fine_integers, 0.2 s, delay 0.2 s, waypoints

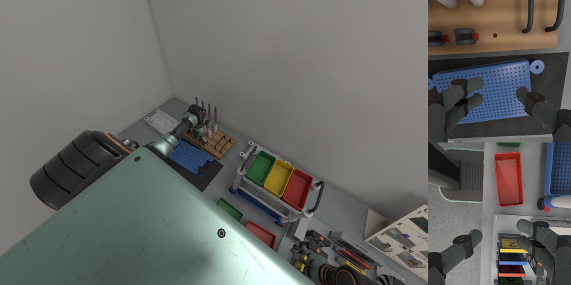R 236 -217 222, 4 16 -99, 99 10 5, 42, tips 0 -30 145, 12 29 147, -12 29 147. L 466 428 154, -2 0 -100, -12 -99 0, 39, tips 0 29 145, 12 -28 147, -12 -28 146. Base. Head 37 55. Camera 109 45 878, 45 35 -82, 61 -79 0
23586,-21662,22184,-20431,-22702,-2186,4175,0,-3009,14518,1152,2885,14684,-1151,2866,14659,46551,42823,15399,-31341,1877,322,3940,0,2869,14532,1151,-2760,14664,-1152,-2803,14630,0,0,0,6533,9600

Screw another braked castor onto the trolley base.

23523,-21673,22196,-20313,-22738,-2182,4164,0,-3038,14524,1152,2870,14608,-1151,2898,14624,49888,46038,16860,-29570,-10593,197,3839,0,2829,14546,1152,-2770,14658,-1152,-2818,14626,-66,79,2,6531,9601
